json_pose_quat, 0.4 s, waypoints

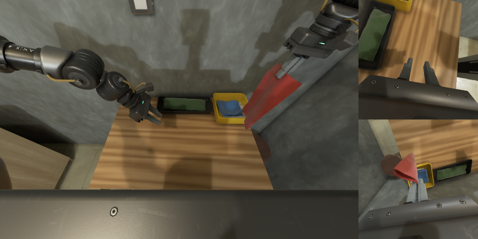R 481 -345 354, 0 15 -99, 2 99 15, 3. L 426 90 174, -1 -58 -82, -100 2 0, 30. Base. Head 0 55. Camera 122 0 602, 57 0 -82, 0 -100 0
{"right": {"position": [0.481, -0.345, 0.354], "rotation": [0.001, -0.008, -0.997, -0.074], "gripper": 0.003}, "left": {"position": [0.426, 0.090, 0.174], "rotation": [0.215, 0.669, -0.679, 0.212], "gripper": 0.030}, "base": [0.000, 0.000, 0.000], "head": [0.001, 0.961]}

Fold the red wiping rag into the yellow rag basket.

{"right": {"rotation": [0.002, -0.007, -0.997, -0.072], "gripper": 0.000}, "left": {"position": [0.426, 0.090, 0.175]}}
